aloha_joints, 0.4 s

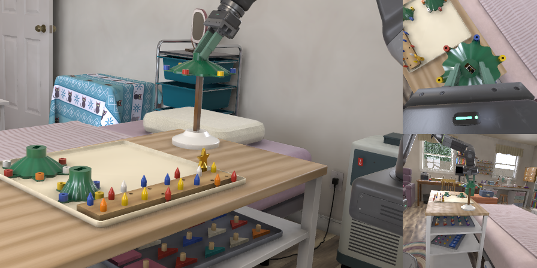R joints -2 39 64 33 66 103, 672 83 1044, 20 51 -84, 93 -37 0, 40. Torso joints 447. Base. Camera -381 1074 1158, 70 -67 -22, -68 -73 6
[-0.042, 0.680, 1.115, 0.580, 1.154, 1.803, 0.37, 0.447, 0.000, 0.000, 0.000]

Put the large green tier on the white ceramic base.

[-0.040, 0.732, 1.161, 0.607, 1.075, 1.740, 0.31, 0.447, 0.000, 0.000, 0.000]
